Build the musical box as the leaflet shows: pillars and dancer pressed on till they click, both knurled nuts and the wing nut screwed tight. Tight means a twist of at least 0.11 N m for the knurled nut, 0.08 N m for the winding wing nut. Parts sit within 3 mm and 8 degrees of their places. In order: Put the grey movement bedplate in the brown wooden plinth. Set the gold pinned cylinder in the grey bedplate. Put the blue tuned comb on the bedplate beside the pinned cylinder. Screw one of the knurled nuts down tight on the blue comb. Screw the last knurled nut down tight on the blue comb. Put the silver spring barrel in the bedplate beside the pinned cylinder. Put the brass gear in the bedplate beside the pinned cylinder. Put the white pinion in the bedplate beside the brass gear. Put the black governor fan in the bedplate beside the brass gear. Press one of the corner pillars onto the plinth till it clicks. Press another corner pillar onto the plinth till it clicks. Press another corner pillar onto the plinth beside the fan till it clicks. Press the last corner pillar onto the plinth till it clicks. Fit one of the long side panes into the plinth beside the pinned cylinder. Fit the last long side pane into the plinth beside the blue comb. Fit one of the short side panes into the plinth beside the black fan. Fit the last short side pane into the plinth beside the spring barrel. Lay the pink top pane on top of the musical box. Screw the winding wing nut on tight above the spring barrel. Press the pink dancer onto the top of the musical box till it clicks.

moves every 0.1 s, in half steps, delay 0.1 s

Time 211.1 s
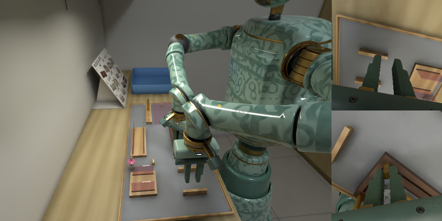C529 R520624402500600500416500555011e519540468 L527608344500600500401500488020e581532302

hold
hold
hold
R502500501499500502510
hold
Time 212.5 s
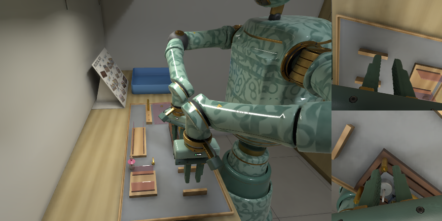C529 R519618404500600500416500555021e518536471 L527608344500600500401500488020e581532302

R462490590502500501508
R458500598
R458502598
R459502596
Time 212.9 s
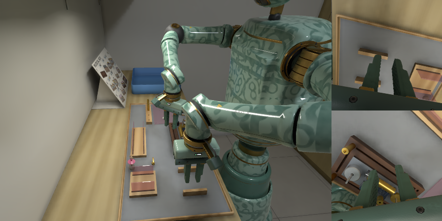C529 R511614422500600500416500555029e515532489 L527608344500600500401500488020e581532302

R459502596
R459502596
R460502594
R459502596
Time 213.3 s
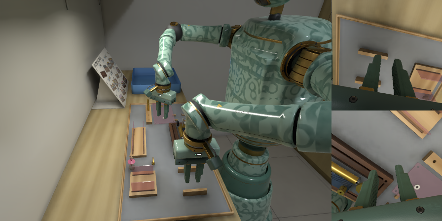C529 R502614443500600500416500555029e515532508 L527608344500600500401500488020e581532302

R460502598
R460502598
R460502594
R461500592
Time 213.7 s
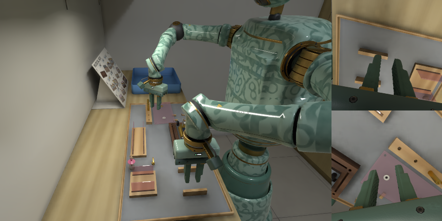C529 R493615464500600500416500555029e520533525 L527608344500600500401500488020e581532302

R462500590
R466508577
R474514561
R486520538e506506510
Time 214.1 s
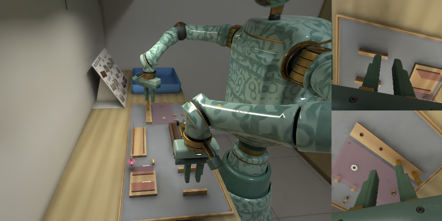C529 R485616482500600500416501555029e526535536 L527608344500600500401500488020e581532302

R494522517502500501500
R497514505
hold
hold
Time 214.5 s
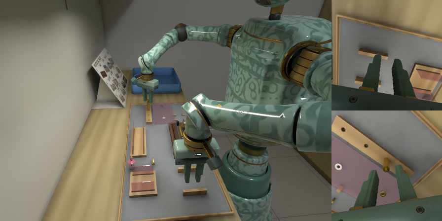C529 R483620488500600501416500555029e527536537 L527608344500600500401500488020e581532302

hold
R503512499
R503526499
R503534499
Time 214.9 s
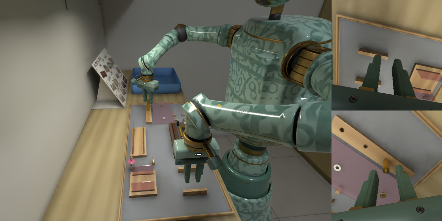C529 R483622488500600501416500555029e526537537 L527608344500600500401500488020e581531302

R503534499
R503528499
R500518500
R500508500
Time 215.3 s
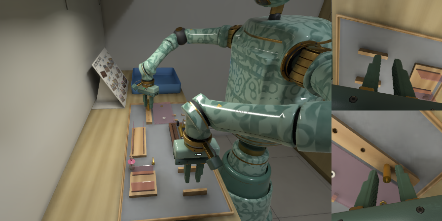C529 R483628488500600501416500555029e526541536 L527608344500600500401500488020e581531302

hold
hold
R502500501500500500472
hold
hold
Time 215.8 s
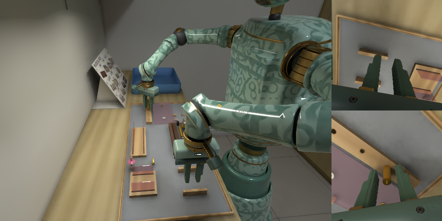C529 R483629488500600501416500555017e526542536 L527608344500600500401500488020e581531302

hold
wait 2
R500488500
R500478500
R500468500
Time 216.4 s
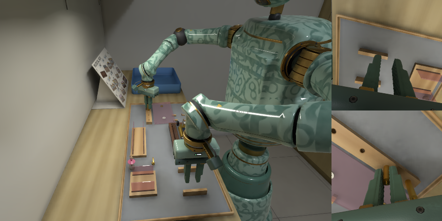C529 R483628488500600501416500555011e526541536 L527608344500600500401500488020e581532302

R504462497
R513458487
R526458470
R546472447
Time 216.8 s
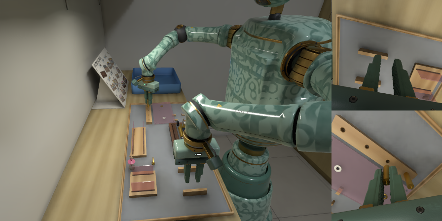C529 R484621486500600500416500555011e526537537 L526608344500600500401500488020e581531302

R562488428
R569494420
R570496418498500499500e477488457
R569496420
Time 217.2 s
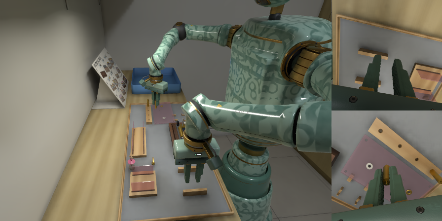C529 R496617472500600501416499555011e524534533 L527608344500600500401500488020e581531302

R568496422
R558502433498500499500
R547508445
R530516466
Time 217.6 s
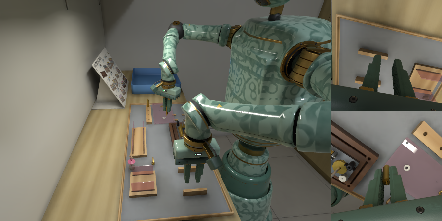C529 R510617456500600501416500555011e519532521 L527608344500600500401500488020e581532302

R518520482
R508514493
hold
hold
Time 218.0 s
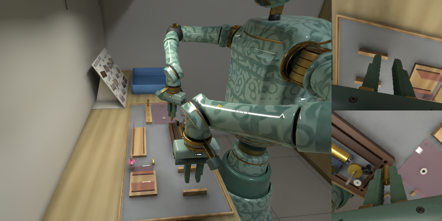C529 R515620451500600500416500555011e517535516 L527608344500600500401500488020e581532302

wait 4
R502500501
R504502500
R506506501
R504508500
R502508501
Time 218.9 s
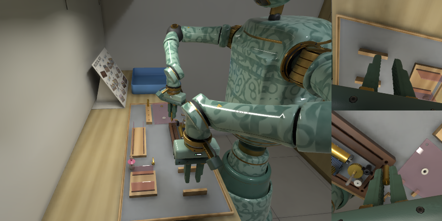C529 R515621451500600500416500555011e517535516 L527608344500600500401500488020e581532302

R500510500
R500510500
R500510500
R502510501
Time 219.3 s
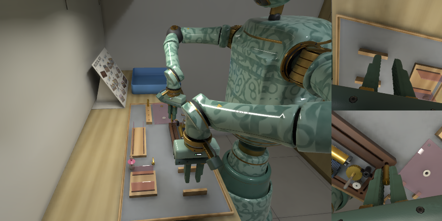C529 R515623451500600500416500555011e517537516 L527608344500600500401500488020e581532302

R502510501
R500508500
R500510500
R502512501
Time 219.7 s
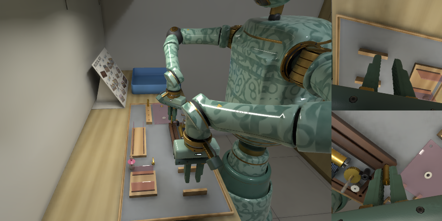C529 R515625451500600500416500555011e517538516 L527608344500600500401500488020e581532302

R502514501
R502516501
R500518500
hold
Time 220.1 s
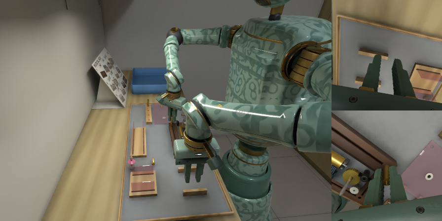C529 R515627451500600500416500555011e517539516 L527608344500600500401500488020e581532302

R501506503
R501502503
hold
hold
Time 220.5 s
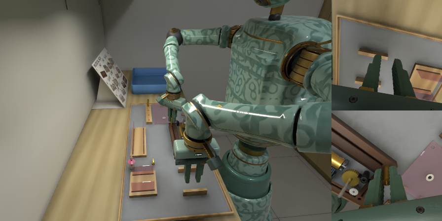C529 R515627451500600500416500555011e517540516 L527608344500600500401500488020e581532302

hold
R500500500
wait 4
R500500500500500500510
R500500500500500500509
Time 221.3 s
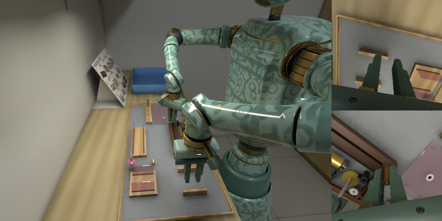C529 R515627451500600500416500555011e517540515 L527608344500600500401500488020e581532302

hold
R502498501
hold
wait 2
R500480500
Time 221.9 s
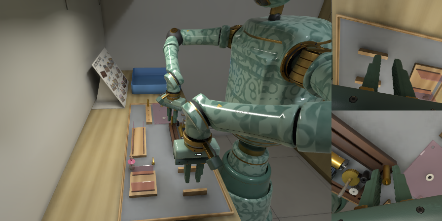C529 R515627451500600500416500555020e517540516 L527608344500600500401500488020e581532302

R498460504
R492440516
R479432532
R461454556
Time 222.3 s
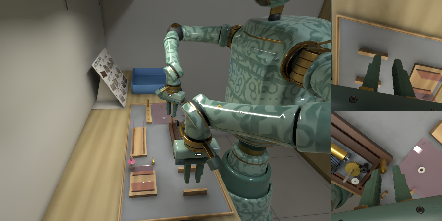C529 R514618453500600500416500555020e518534518 L527608344500600500401500488020e581532302

R446482578500500500508
R439498590
R439502590
R439502590
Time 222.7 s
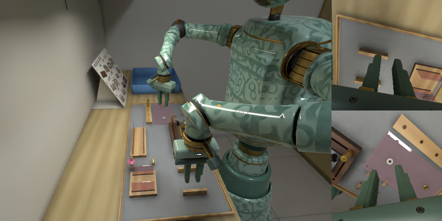C529 R502614470500600499416501555028e523531532 L527608344500600500401500488020e581532302

R439502590
R440502589502502501500
R442504585
R450508573
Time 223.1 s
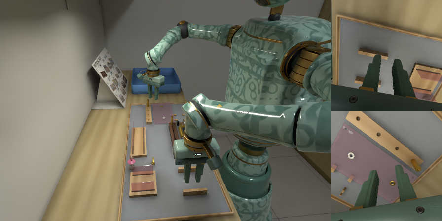C529 R489614489501600499417501555028e530533542 L527608344500600500401500488020e581532302

R460514558
R476520535
R489524517
R497516505
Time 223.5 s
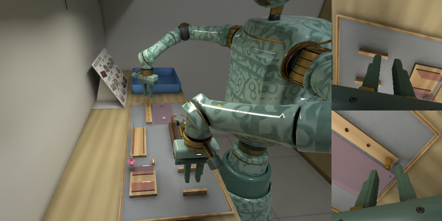C529 R482618500501600499417501555028e532536545 L527608344500600500401500488020e581532302

hold
hold
R500498500
R500500500
R501512498
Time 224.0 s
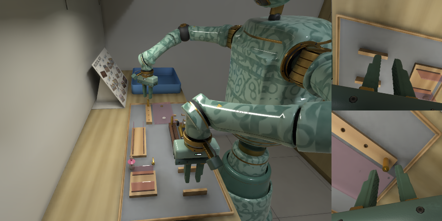C529 R481619500500600500417500555028e532537545 L527608344500600500401500488020e581532302

R502526496500498500500
R501534498
R503538499
R502530501
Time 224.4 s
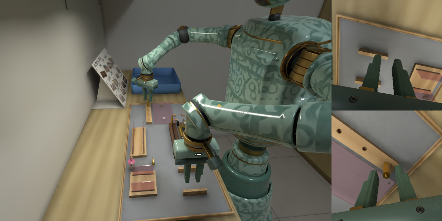C529 R481625500500600500416500555028e531540543 L527608344500600500401500488020e581532302

R502520501
hold
hold
hold
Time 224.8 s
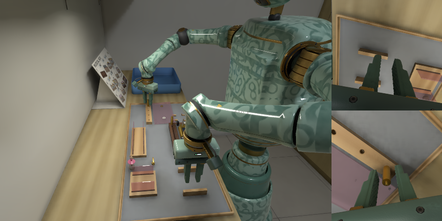C529 R481629500500600500416500555028e530542543 L527608344500600500401500488020e581532302

R502500501500500500472
Re498494499
hold
hold
hold
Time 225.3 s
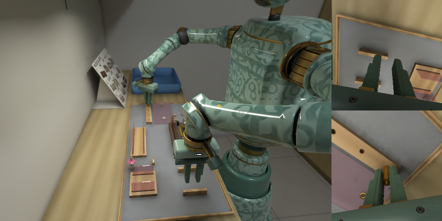C529 R482629500500600500416500555011e530542542 L527608344500600500401500488020e581532302

R500498500
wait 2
R500488500
R500478500
R500468500
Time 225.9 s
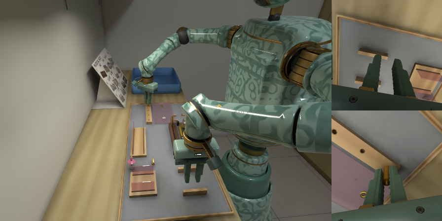C529 R481628500500600500416500555011e530541543 L527608344500600500401500488020e581532302

R504464497
R517458488
R533456474
R556468454
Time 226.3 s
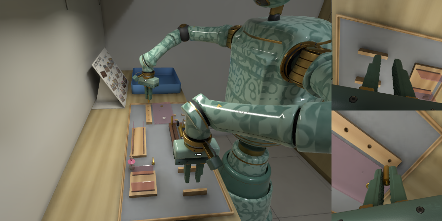C529 R484620498500600500416500555011e531537544 L526608344500600500401500488020e581532302

R576484437500500500500
R584492430
R587492429
R588492427e478484471
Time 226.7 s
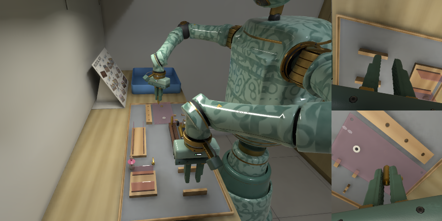C529 R500616485499600500416499555011e531534545 L527608344500600500401500488020e581532302

R588494427
R588494427
R588494427
R588492427
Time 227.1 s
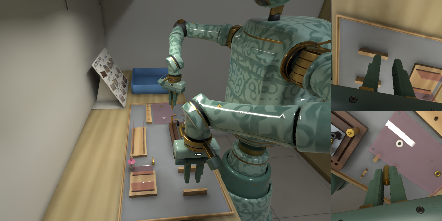C529 R518615470499600501416499555011e526531537 L527608344500600500401500488020e581532302

R584494430
R572508440
R554522455
R533530474
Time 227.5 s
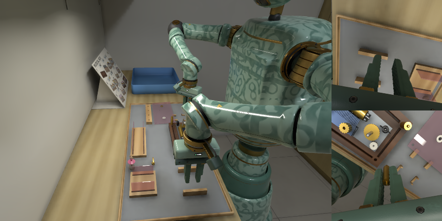C529 R535616456499600501416499555011e519531521 L527608344500600500401500488020e581532302

R513528491
R505518498
hold
hold
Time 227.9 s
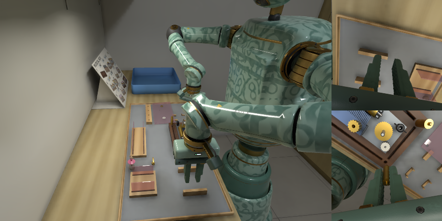C529 R538621454500600500416499555011e517536516 L527608344500600500401500488020e581532302

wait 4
R502500501
R504502500
R504506500
R503508499
R500508500
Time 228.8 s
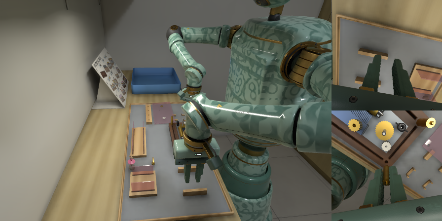C529 R538621454500600500416499555011e517537516 L527608344500600500401500488020e581532302

R500510500
R502510501
R502510501
R500510500
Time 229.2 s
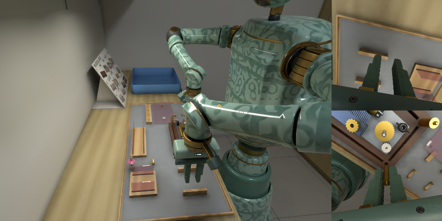C529 R538623454500600500416499555011e517538515 L527608344500600500401500488020e581532302

R500510500
R502510501
R502510501
R502512501
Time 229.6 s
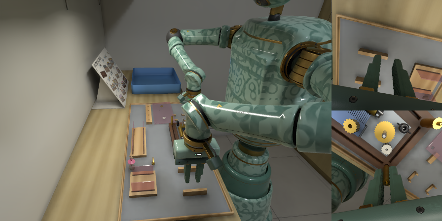C529 R538626453499600500416499554011e517540515 L527608344500600500401500488020e581532302

R502514501
R502516501
R502518501
hold
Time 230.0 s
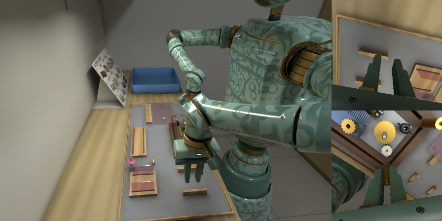C529 R538627453499600500416499555011e517541515 L527608344500600500401500488020e581532302

R501506503498500499500
R501502503
R501500503
hold
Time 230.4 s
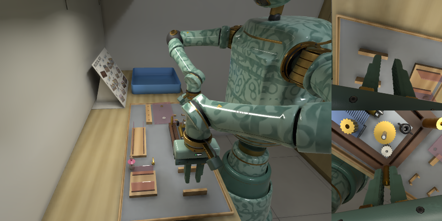C529 R538628453500600499416500554011e517542516 L527608344500600500401500488020e581532302

hold
R502500501502500501510
R502500501502500501509
hold
R500500500
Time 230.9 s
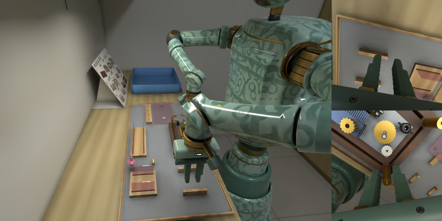C529 R538628454499600500416499554021e517542515 L527608344500600500401500488020e581532302

hold
hold
R500496500
R502478501
R500456500
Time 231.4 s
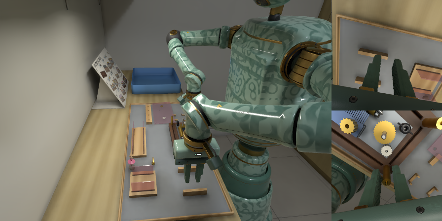C529 R538627454499600500416499554020e517542515 L527608344500600500401500488020e581532302

R493430496500496500500
R481418488500492500500
R453440468501484498500
R425470449501476498500
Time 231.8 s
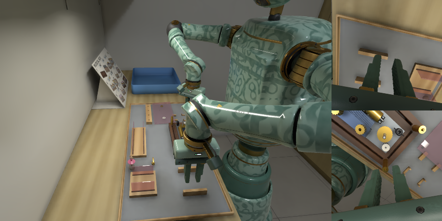C529 R535612452499600500414499551020e517531516 L527608344500600500401500488020e581532302

R410490439500470500500
R407496440500466500500
R407500440500462500500
R410500439499462502500
